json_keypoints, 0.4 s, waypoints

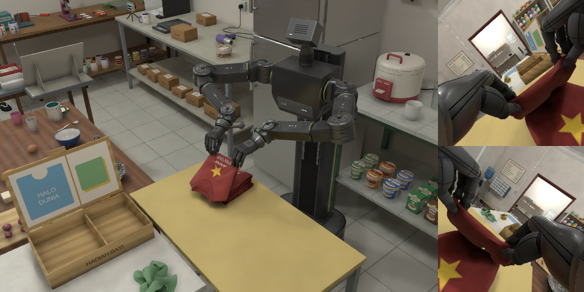R 568 -105 158, 45 17 -88, 87 12 47, 1, tips 15 29 105, 19 43 106, 6 43 105, -10 36 101, -23 40 92. L 570 13 158, 44 -19 -88, -87 16 -47, 2, tips 13 -29 105, 18 -43 106, 3 -43 106, -11 -40 102, -23 -40 92. Base. Camera 1643 969 1138, -61 -59 -53, -68 74 -4
{"right": {"points": [513.8, -125.1, 262.9, 558.5, -106.2, 152.6, 577.1, -103.7, 162.7], "thumb": [14.8, 28.9, 104.8], "index": [18.5, 43.1, 105.8], "middle": [5.7, 42.6, 105.3], "ring": [-10.4, 35.6, 101.0], "little": [-23.3, 40.1, 91.9]}, "left": {"points": [516.9, 35.8, 263.0, 560.4, 14.9, 152.6, 579.5, 11.5, 162.9], "thumb": [12.8, -28.6, 104.9], "index": [18.0, -43.1, 105.8], "middle": [3.4, -43.1, 106.2], "ring": [-11.1, -40.0, 102.5], "little": [-23.2, -40.1, 92.1]}, "base": [0.0, 0.0, 0.000]}

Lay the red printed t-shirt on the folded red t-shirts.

{"right": {"points": [470.5, -124.2, 223.9, 524.5, -105.5, 117.9, 541.2, -103.1, 128.7], "thumb": [18.2, 65.1, 84.3], "index": [14.5, 19.7, 93.1], "middle": [4.6, 33.2, 100.2], "ring": [-9.6, 33.6, 99.8], "little": [-22.6, 39.5, 91.8]}, "left": {"points": [473.4, 36.4, 223.7, 526.8, 15.4, 117.9, 543.4, 12.3, 128.7], "thumb": [17.8, -67.0, 83.1], "index": [14.9, -19.2, 93.2], "middle": [4.4, -31.6, 99.6], "ring": [-10.5, -38.8, 102.5], "little": [-23.1, -40.1, 92.1]}, "base": [0.0, -0.1, 0.000]}
